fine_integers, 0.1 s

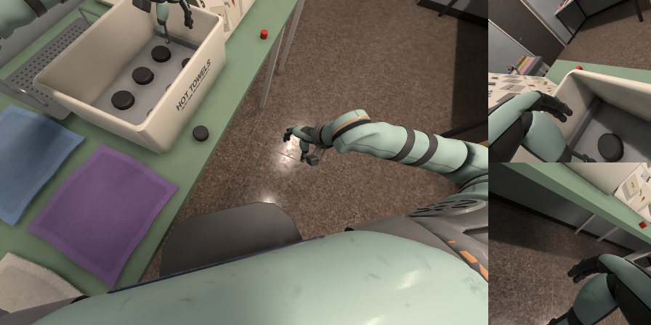R 345 -241 750, -20 0 -98, 95 26 -19, 73, tips 12 -3 104, 18 82 105, 3 82 106. L 669 34 911, 0 0 -100, -63 77 0, 65, tips 13 0 105, 18 -78 105, 3 -78 105. Base. Camera 179 -17 1238, 30 -12 -95, -22 -97 5
34467,-24095,74978,-18106,-23635,1797,7256,1250,-347,10448,1769,8166,10497,343,8171,10566,66876,3373,91132,-10556,29544,25,6502,1274,-46,10461,1790,-7815,10542,326,-7800,10534,0,0,0

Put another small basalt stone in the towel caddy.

34476,-24079,74980,-18112,-23638,1815,7333,1256,-354,10447,1772,8240,10526,348,8190,10566,66092,4996,95074,-11072,29364,44,6497,1278,-81,10461,1784,-7850,10536,331,-7821,10534,-8,17,-3
